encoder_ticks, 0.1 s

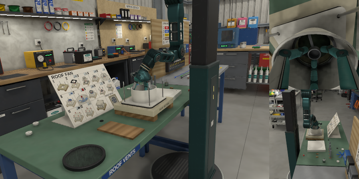R joints -86 -10 109 -25 -67 -139, 140 288 890, -1 -1 -100, -66 -75 1, 42, tips 0 -28 151, 26 15 152, -26 15 152. Torso joints 825. Base. Camera -502 1217 1233, 59 -77 -26, -80 -59 -6
1067,1931,3285,1765,1281,469,42,0,-28,151,26,15,152,-26,15,152,825,0,0,2048

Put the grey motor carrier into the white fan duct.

1068,1932,3296,1768,1269,462,43,0,-29,151,26,15,152,-27,15,152,825,0,0,2048
